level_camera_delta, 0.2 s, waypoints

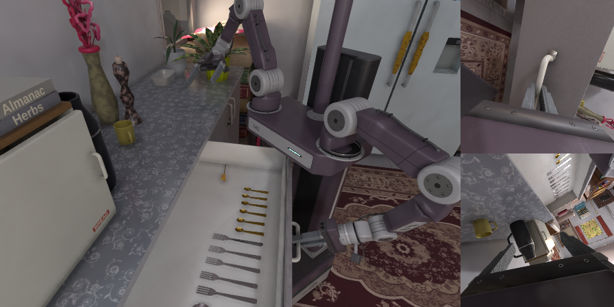R -121 363 1060, -35 39 -85, 87 -21 -45, 110. L 232 743 549, -84 50 19, -49 -87 10, 13. Camera 819, 0 57 82, 100 -1 0

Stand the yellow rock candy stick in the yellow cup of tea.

R505517493506497496460 L501500499499499500487
